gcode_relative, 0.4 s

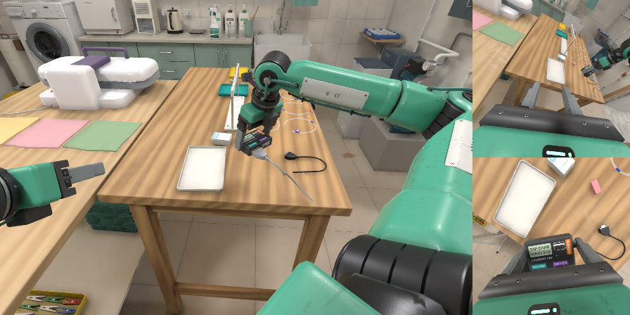R 500 -516 1033, 25 -2 -97, -8 -100 0, 96. L 512 -104 1149, 48 -74 -47, -73 -64 25, 47. Camera 116 -64 1408, 57 -57 -60, -71 -71 0

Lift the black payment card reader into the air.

T1 G91 G1 X16.3 Y5.1 Z4.2 A0.4 B-1.0 C-15.3 S86.6
T2 G91 G1 X-5.9 Y-87.0 Z-19.0 A3.3 B-5.1 C-1.8 S47.2
